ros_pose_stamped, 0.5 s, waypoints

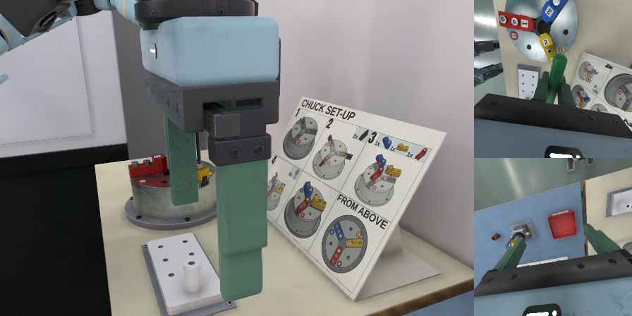R 312 -388 300, 0 0 -100, 0 100 0, 110. L 463 204 258, 1 0 -100, 100 -5 1, 17. Base. Camera 255 -598 413, 34 89 -31, 93 -36 -2
right_pose: {position: {x: 0.3120, y: -0.3876, z: 0.2999}, orientation: {x: 0.000, y: -1.000, z: 0.000, w: 0.000}}
right_gripper: {position: 0.1100}
left_pose: {position: {x: 0.4627, y: 0.2045, z: 0.2584}, orientation: {x: 0.724, y: 0.690, z: 0.001, w: 0.003}}
left_gripper: {position: 0.0174}
base: {forward: 0.0000, left: 0.0000, turn_left: 0.000}

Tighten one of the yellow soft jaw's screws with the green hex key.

right_pose: {position: {x: 0.3121, y: -0.3876, z: 0.2999}, orientation: {x: 0.000, y: -1.000, z: 0.000, w: 0.000}}
left_pose: {position: {x: 0.4629, y: 0.2043, z: 0.2510}, orientation: {x: 0.654, y: 0.756, z: 0.001, w: 0.003}}
left_gripper: {position: 0.0000}
base: {forward: 0.0000, left: 0.0001, turn_left: 0.000}
